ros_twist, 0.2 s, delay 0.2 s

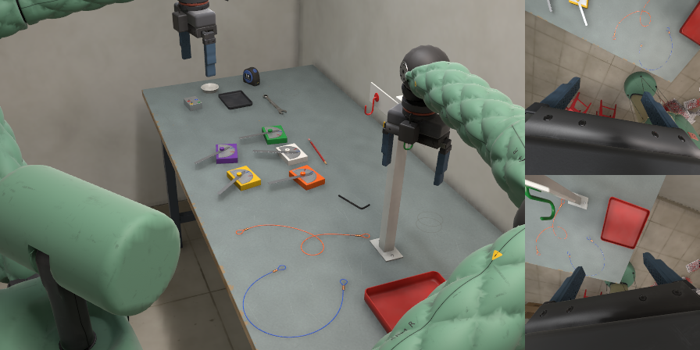R 767 180 380, 1 -1 -100, 31 -95 1, 104. L 514 605 517, 0 0 -100, 0 -100 0, 110. Camera -6 -544 1010, 43 73 -53, 86 -52 -1

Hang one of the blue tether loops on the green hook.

right_twist: {linear: {x: -0.118, y: 0.113, z: -0.184}, angular: {x: -0.02, y: -0.01, z: 0.38}}
right_gripper: {position: 0.030}
left_twist: {linear: {x: -0.002, y: 0.002, z: 0.000}, angular: {x: 0.00, y: 0.00, z: 0.00}}
left_gripper: {position: 0.110}
